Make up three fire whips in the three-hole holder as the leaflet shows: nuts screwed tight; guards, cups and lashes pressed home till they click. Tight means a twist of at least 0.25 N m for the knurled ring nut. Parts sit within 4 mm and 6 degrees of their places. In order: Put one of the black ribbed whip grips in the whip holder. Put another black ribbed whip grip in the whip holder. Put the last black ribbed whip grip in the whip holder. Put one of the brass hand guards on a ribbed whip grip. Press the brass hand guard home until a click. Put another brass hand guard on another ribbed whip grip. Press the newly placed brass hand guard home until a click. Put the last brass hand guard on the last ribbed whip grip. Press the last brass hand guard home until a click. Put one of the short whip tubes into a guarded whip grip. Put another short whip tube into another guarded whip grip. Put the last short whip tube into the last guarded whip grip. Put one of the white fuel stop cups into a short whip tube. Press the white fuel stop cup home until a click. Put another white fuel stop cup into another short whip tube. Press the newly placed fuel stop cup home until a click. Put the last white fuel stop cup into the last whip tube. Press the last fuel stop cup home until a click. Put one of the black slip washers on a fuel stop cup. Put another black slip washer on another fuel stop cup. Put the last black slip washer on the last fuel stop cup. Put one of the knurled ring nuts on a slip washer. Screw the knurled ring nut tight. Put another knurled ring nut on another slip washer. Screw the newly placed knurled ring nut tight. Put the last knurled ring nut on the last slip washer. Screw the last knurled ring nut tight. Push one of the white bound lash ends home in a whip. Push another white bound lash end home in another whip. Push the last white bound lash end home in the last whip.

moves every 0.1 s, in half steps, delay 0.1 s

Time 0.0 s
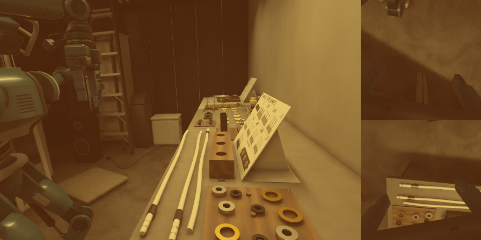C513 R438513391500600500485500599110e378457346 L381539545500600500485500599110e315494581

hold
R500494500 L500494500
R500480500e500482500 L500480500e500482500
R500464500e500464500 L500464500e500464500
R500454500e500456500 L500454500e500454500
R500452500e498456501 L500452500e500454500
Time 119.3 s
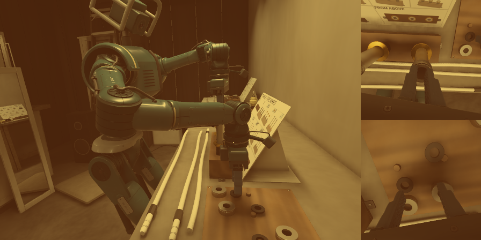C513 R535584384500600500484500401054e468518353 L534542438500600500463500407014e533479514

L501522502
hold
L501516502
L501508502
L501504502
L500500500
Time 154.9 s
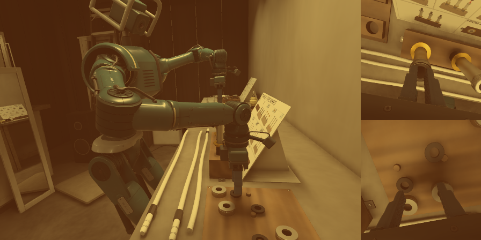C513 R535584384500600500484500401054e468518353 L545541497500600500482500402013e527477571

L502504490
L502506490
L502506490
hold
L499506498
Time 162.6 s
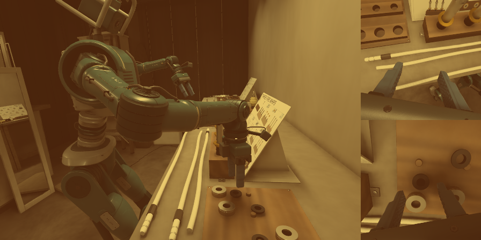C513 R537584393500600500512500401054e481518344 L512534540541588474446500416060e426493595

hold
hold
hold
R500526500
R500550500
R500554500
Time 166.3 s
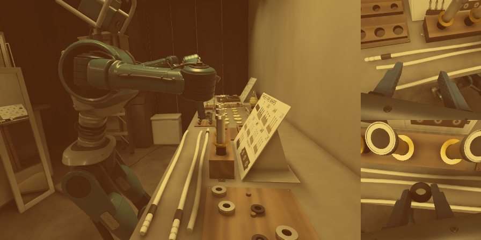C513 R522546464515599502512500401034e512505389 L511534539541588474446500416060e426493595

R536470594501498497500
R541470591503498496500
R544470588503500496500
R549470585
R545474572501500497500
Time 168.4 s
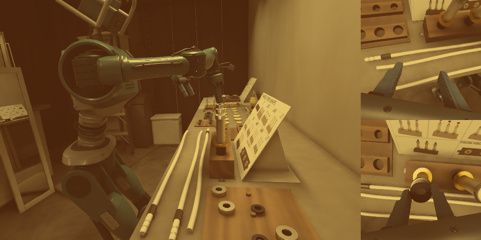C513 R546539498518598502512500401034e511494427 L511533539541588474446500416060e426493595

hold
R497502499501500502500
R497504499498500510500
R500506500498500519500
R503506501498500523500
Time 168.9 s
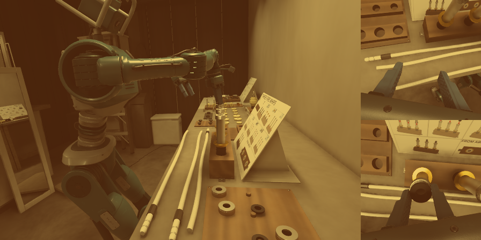C513 R545540497515599502512500401034e511495427 L511533539541588474446500416060e426492595

R503506501497500521500
R501504502497500513500
hold
hold
hold
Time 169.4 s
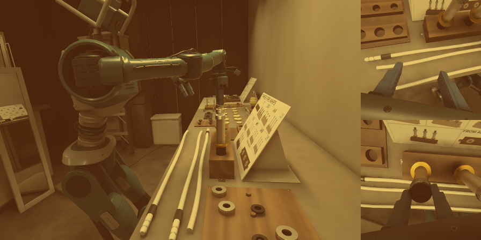C513 R546541498500600500512500401034e508495433 L511533539541588474446500416060e426492595

R502502499500500500520
hold
hold
R500500500
hold
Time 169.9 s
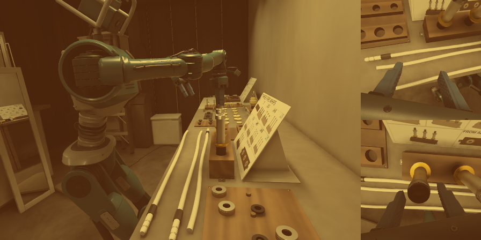C513 R546542498500600500512500401054e508495433 L511533539541588474446500416060e426493595

hold
R500494500
R500488500
R503478487500498500500
R506468463500494500500
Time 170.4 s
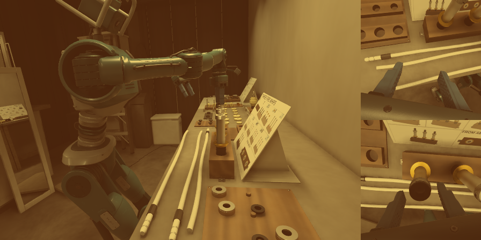C513 R546540497500600500512500401054e508495433 L511533539541588474446500416060e426492595

R510466435500494500500
R513470413500494500500
R511482401500494500500
R511496396
R508508395501496502500
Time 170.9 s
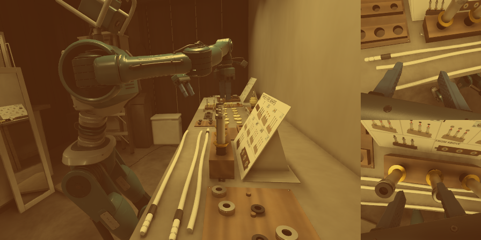C513 R549533476501600500518500402054e513493414 L511533539541588474446500416060e426493595

R507518398499494503500
R507528398498496501500
R507534401500496500500
R504540404500496500500
R503546407
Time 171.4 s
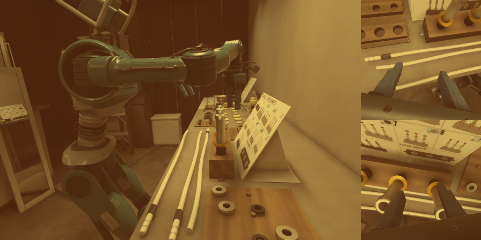C513 R551541445500600501522501402054e511499382 L511533539541588474446500416060e426493595

R501552408498496501500
R500554411
R498556411500498500500
R498558414500496500500
R498560414
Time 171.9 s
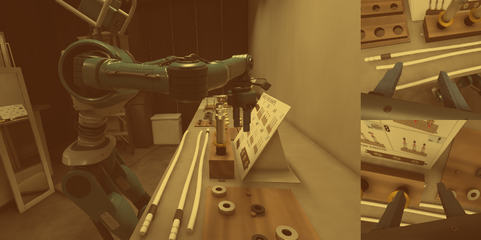C513 R551554422500600500525500403054e504505366 L511533539541588474446500416060e426493595

R496562415500496500500
R496562415
R496560415500498500500
R496560415500496500500
R493558414
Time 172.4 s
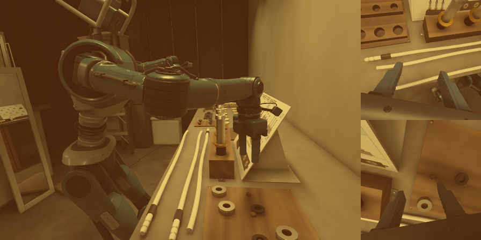C513 R549573396500600500529500404054e491511350 L511533539541588474446500416060e426493595

R492556412500498500500
R492554412500496500500
R493544423
R494530443
R497516466
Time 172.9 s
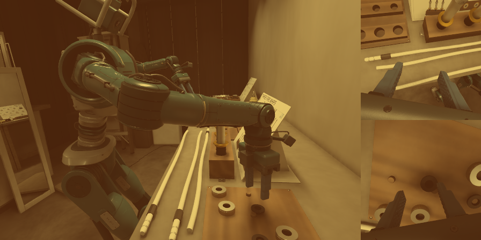C513 R547585376500600500531500405054e483512343 L511533539541588474446500416060e426493595

R500508487
R501502497
R500500500500498500500
hold
hold
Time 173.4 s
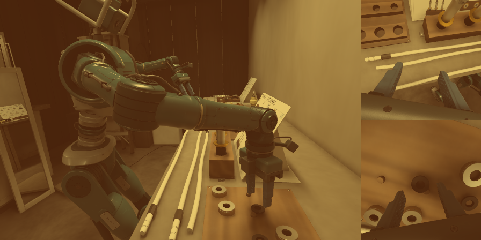C513 R547587373500600500532500405054e481513342 L511533539541588474446500416060e426493595

R499518503
R499538503
R498542501
R500532500
R501518502
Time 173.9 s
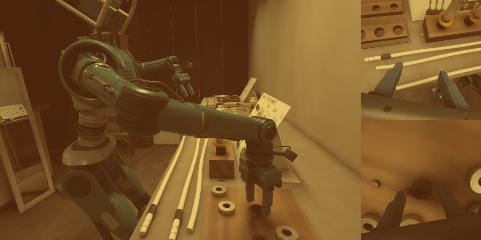C513 R547594373500600500532500405054e482515343 L511533539541588474446500416060e426493595

hold
R500500500
hold
R500498500500500500460
R500500500500500500460
R500500500500500500460
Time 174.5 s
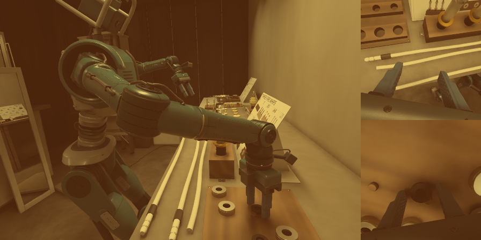C513 R547595373500600500532500405046e482516344 L511533539541588474446500416060e426492595

R500500500500500500460
R500500500500500500466
hold
R500498500
R500488500
R499474503
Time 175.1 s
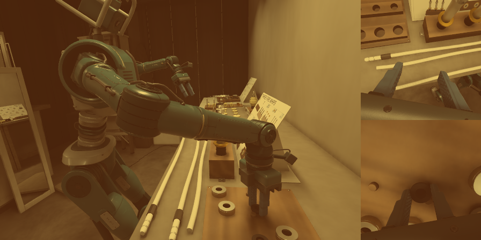C513 R547595373500600500532500405033e482516344 L511533539541588474446500416060e426492595

R498454514501500497500
R495438531500500496500
R494424546500500496500
R491414554501500497500
R489412559503500496500
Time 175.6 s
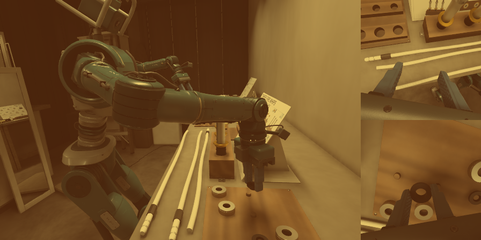C513 R546579381503600501532500405033e481511342 L511533539541588474446500416060e426492595

R489416563
R488418566501500497500
R489418568501500497500e525476514
R488420571501500497500
R487424573501500497500
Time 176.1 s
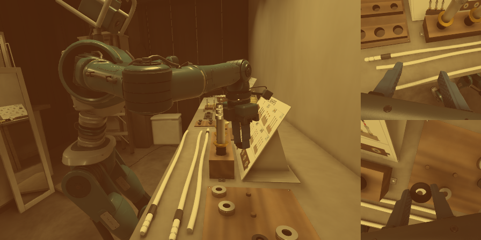C513 R543555399507600502531500405033e486506344 L511534539541588474446500416060e426493595

R487430578501500497500
R487436582503500496500
R485442588502500495500
R484450593
R484464597501500497500
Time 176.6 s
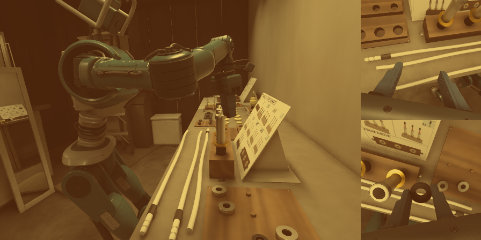C513 R539537422511599503531500405033e497501355 L511533539541588474446500416060e426493595

R485478601502500495500
R486492603504500494500
R485500606
R485508604503500496500
R487512596502500495500
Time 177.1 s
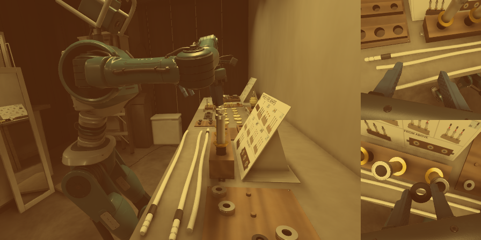C513 R535533451514599504531500405033e509498376 L511533539541588474446500416060e426493595

R490510574
R493504548
R496502524502498499500
hold
R500500500502500499500
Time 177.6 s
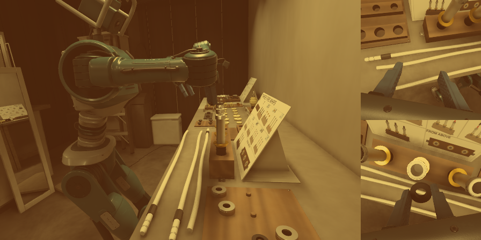C513 R533535466517598505532500405033e513498391 L511533539541588474446500416060e426493595

hold
R502500499
R513502503
R524506508
R533510513
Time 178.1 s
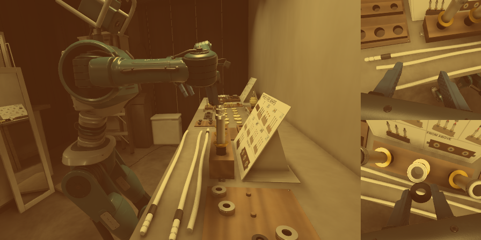C513 R535535466517598506531500405033e513499391 L511533539541588474446500416060e426493595

R533512513
R522516509
R511516504
R504512500
R500508500
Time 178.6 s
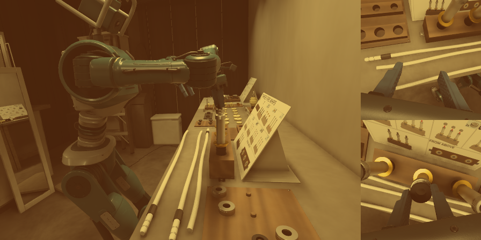C513 R541539468517598506531500405033e514500394 L511533539541588474446500416060e426493595

R498506501
R497504499499500503500
R497504499496500511500
R500504500495500516500
R503504501493500521500
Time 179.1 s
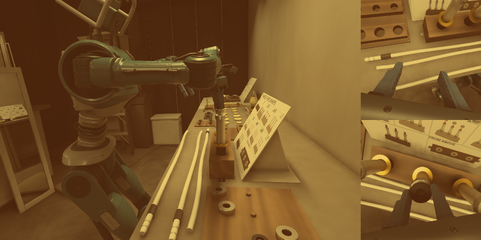C513 R540541468512599504531500405033e514501395 L511533539541588474446500416060e426493595

R503504501493500521500
R503504501
R500502500499500503500
hold
hold
hold
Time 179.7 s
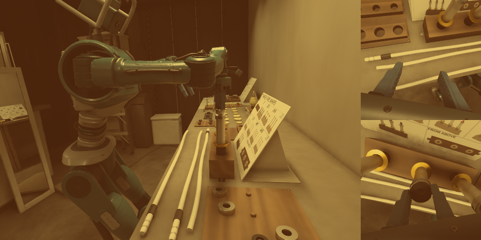C513 R541541468500600500531500405034e514500400 L511533539541588474446500416060e426493595

hold
R500500500500500500520
hold
hold
hold
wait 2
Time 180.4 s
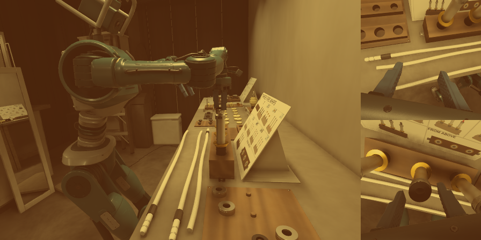C513 R540541468500600500531500405054e514500400 L511533539541588474446500416060e426493595

R500496500
R502488499
R501478488500502500500
R500468464500504500500e499468467
R500466437500506500500e493460441 Le500500500
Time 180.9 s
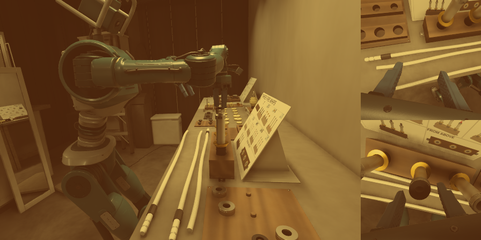C513 R541538466500600500530500405054e514497396 L511533540541588474446500416060e426493595

R500468415500508500500e487468424
R498480401498506501500e478472410 Le500500500
R498492396498506501500e473482409
R498504398500506500500e467498411
R498516398
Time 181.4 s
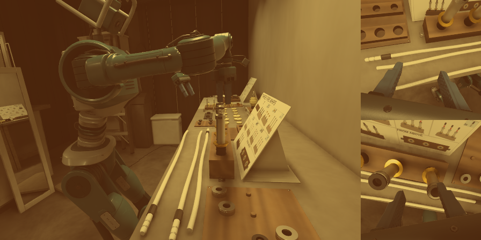C513 R541532444501600500525500403054e509491377 L512533539541587474446500416060e426492595

R499522400499504503500
R499530400
R498538403500504500500
R498544407500504500500
R499548409500504500500
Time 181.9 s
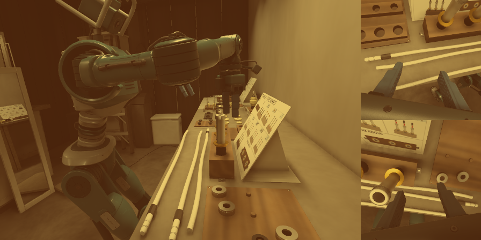C513 R540539416500600500521500402054e497495355 L511533539541588474446500416060e426493595

R500552411500504500500
R499554413500504500500
R498556414
R498558416498504501500
R498560416
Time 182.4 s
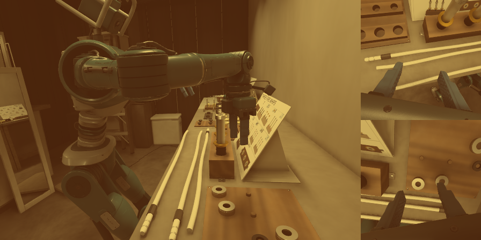C513 R540554391500600501518501402054e483500342 L511533539541588474446500416060e426493595

R499562418499504498500
R499564418
R499562418500502500500
R499562418500504500500
R498560419
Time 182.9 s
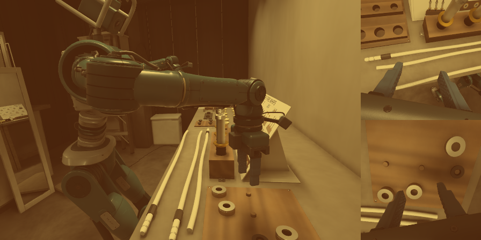C513 R539571368500600500515500401054e473503335 L511533539541588474446500416060e426493595

R497558417500504500500
R498550428
R499536445
R501520466499502498500
R500508487
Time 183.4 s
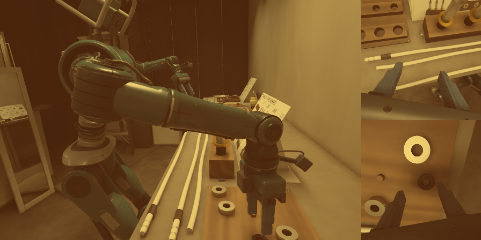C513 R538585347499600500512500401054e469506334 L511533539541588474446500416060e426493595

hold
hold
R498520501
R498538501
R501542502
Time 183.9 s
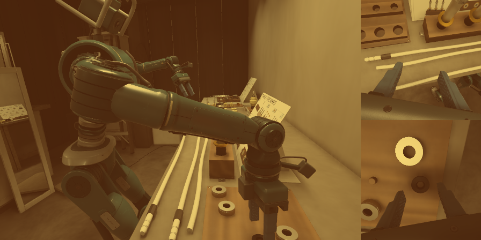C513 R538588346500600500511500401054e469506334 L511533539541588474446500416060e426493595

R501534502
R500518500
hold
hold
R500500500500500500460
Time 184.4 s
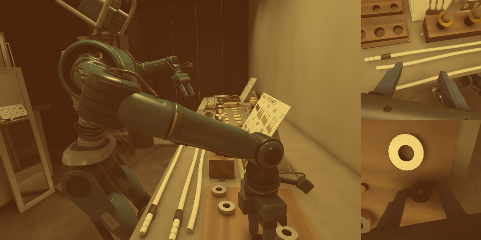C513 R538595346500600500511500401054e471509335 L511533539541588474446500416060e426493595

R500500500500500500460
R500500500500500500460
R500500500500500500460
R500500500500500500466
hold
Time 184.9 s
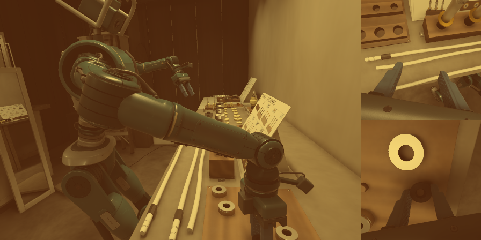C513 R538595346500600500511500401033e471509335 L511533539541588474446500416060e426493595

R500498500
R500488500
R500476504
R496460524501500497500
R493448548500500496500
R489440568500500496500
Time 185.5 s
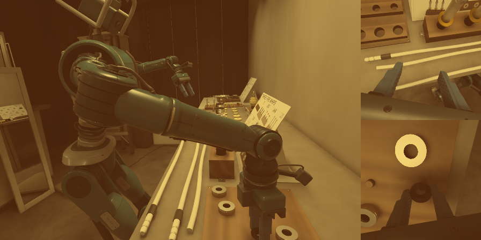C513 R538590348501600500511500401033e469507334 L511533539541588474446500416060e426493595

R485436579501500497500
R485436583501500497500
R485436586501500497500e507484501
R485436586501498497500
R485436586
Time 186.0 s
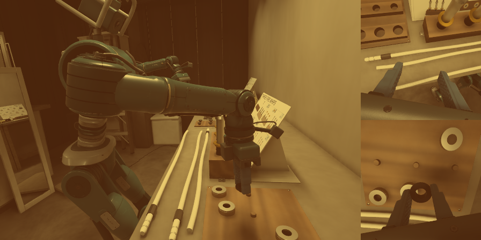C513 R534573370505600500511499401033e468503333 L511533539541588474446500416060e426493595

R485438586502500499500
R487438587501500497500
R487440587501500497500
R485440588501500497500
R485440588500500496500
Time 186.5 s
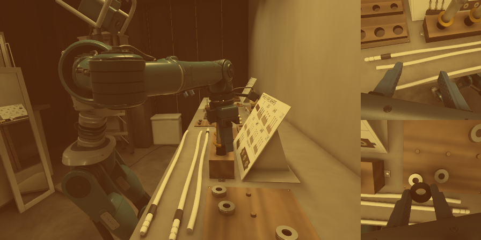C513 R531555394508600501512500401033e477501337 L511533539541588474446500416060e426493595

R485440588500500496500e554484538
R488442589502500495500e560476548
R490448592502500495500
R492458596502500495500
R497466597501500493500
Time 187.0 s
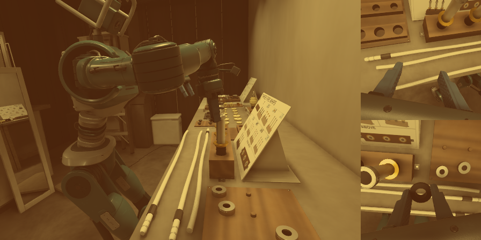C513 R527539419513599501511500401033e492497350 L511534539541588474446500416060e426493595

R502482580502500495500
R504496558502500495500
R504502530
R500502509
hold
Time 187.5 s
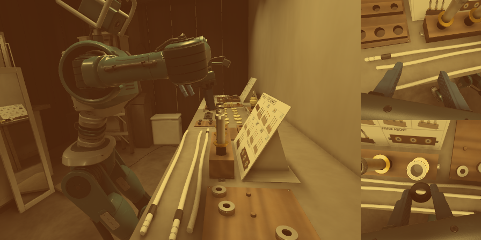C513 R527534438518598502511500401033e504495365 L511533539541588474446500416060e426493595

R500500500
R503500501
R514502502
R526506503
R533510504
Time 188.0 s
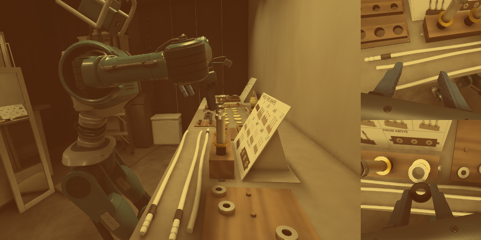C513 R529535438518598502511500401033e504495365 L511533539541588474446500416060e426493595

R533512504
R523516502
R512518501
R504514500
R500508500
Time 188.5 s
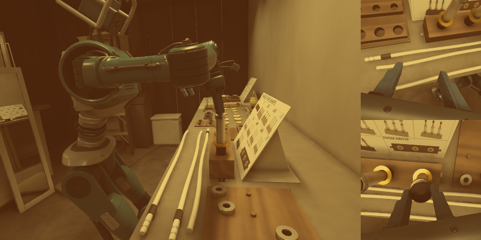C513 R535539439518598502511500401033e505497367 L511533539541588474446500416060e426493595

R498506501
R497504499501500502500
R497504499499500512500
R500504500498500519500
R503506501497498521500
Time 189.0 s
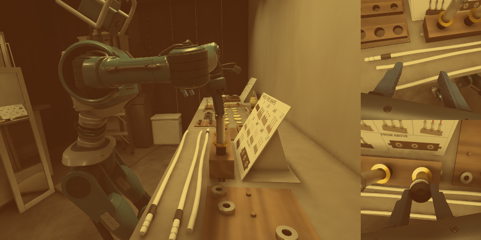C513 R535540439512599502511500401033e505498367 L511533539541588474446500416060e426493595

R503506501497498521500
R501504502498500514500
hold
R500500500
hold
R500500500500500500532
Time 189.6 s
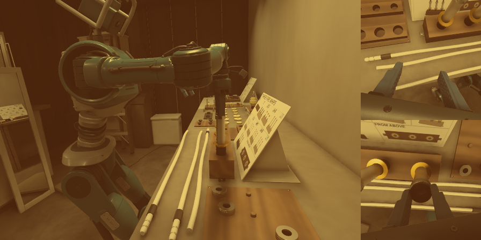C513 R535541439500600500512500401033e507498371 L511533539541588474446500416060e426493595

R500500500
hold
hold
hold
hold
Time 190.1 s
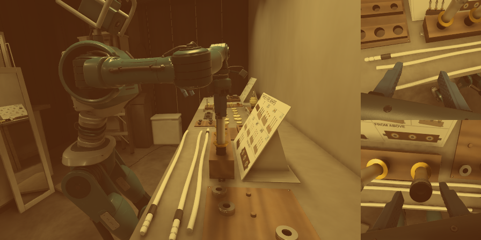C513 R535541439500600500512500401065e507498371 L511533539541588474446500416060e426493595

R500498500 L500500496
R500492500 L505504475497502495500
R499484498 L511510450492504488500
R489472487500492500500 L514514424489508483500
R479466475500482500500 L518518406488508479500
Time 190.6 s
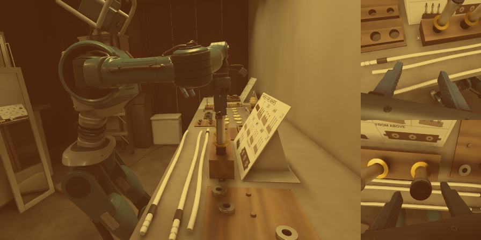C513 R535540439500600500512500401065e507497371 L513534534544585471444500417060e428493595

R469476460500480500500 L518518397485508478500
R464496446500484500500 L517518395485510478500
R466524436500486500500 L515518394485510478500
R471550432500486500500e451516433 L512518394483510479500e578512477
R477570436500488500500 L509518393483510479500
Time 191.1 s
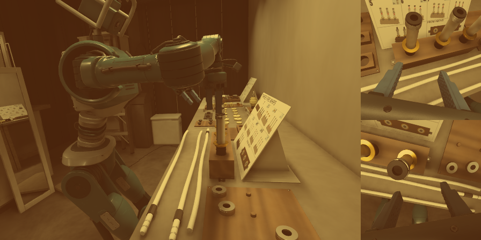C513 R527537427500600500527500404065e500497358 L517540506556570456437501422060e443493592

R486582440500492500500 L506520394483510479500
R493588445499494503500 L506520394481510480500
R496586451499494503500 L507518398481508480500
R499570462500494500500 L507514416485508483500
R501554470 L506512435487508487500e515592463
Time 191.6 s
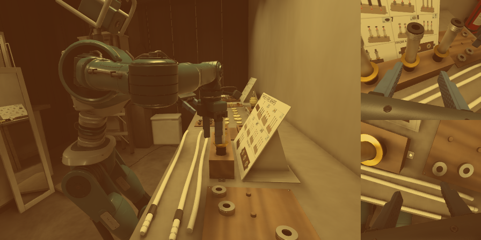C513 R523559410499600500536500407065e487504345 L519545476562550440430500428060e464508582

R502546477500498500500 L505510442489506487500e489626461
R502548477500498500500 L507512443489506487500e471646445
R504558471499496498500 L514512435487508487500e459648427
R504566467 L522516427483508484500e456636410
R505562469502498499500 L527516433484508486500e465598417
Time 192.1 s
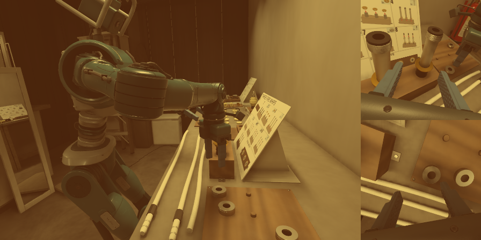C513 R524574403500600500539500408065e482508342 L521547459563535430426500433060e462541567

R505548473502498499500 L528512448486506489500e481558436
R503530483500498500500 L520506468489504492500e492530462
hold
hold
hold
